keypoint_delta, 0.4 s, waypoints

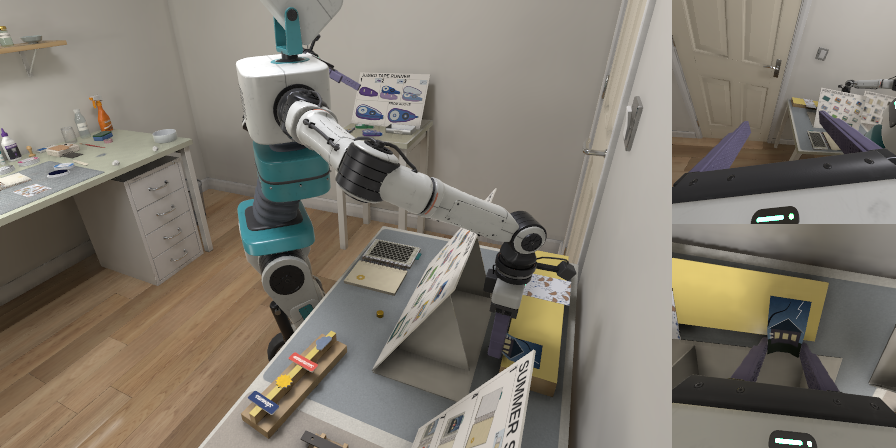R 296 651 642, -3 100 1, -47 -1 -88, 58. L 24 288 1524, 73 36 -59, -47 -37 -80, 128. Base. Camera 704, -3 49 87, 100 6 0

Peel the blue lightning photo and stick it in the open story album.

R501509502512500522489499480 L500500500 B500500500
